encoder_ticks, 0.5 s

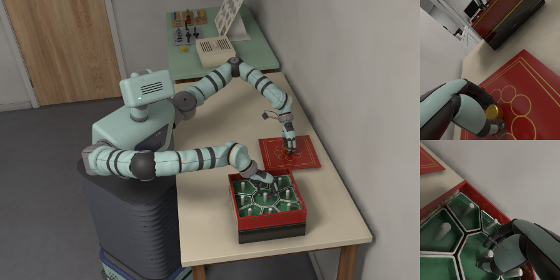R joints 129 37 -98 75 108 -58 57, 664 43 906, 0 0 -100, 87 49 0, 19, tips 13 24 105, 18 55 105, 3 55 105. L joints 84 106 -74 103 130 -47 -13, 549 402 830, 0 0 -100, -83 56 0, 21, tips 13 -21 105, 18 -55 105, 3 -54 105. Torso joints 99. Base. Camera 1264 -902 1924, -54 62 -57, 78 62 -7
3519,2471,930,2906,3277,1393,2694,19,13,24,105,18,55,105,3,55,105,3000,3253,1201,3225,3530,1511,1901,21,13,-21,105,18,-55,105,3,-54,105,99,0,0,2048

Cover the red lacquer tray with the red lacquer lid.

3549,2479,928,2899,3320,1376,2677,22,13,22,105,18,57,105,3,56,105,3027,3264,1226,3224,3553,1456,1934,6,14,-37,101,18,-45,102,3,-48,103,99,0,0,2048
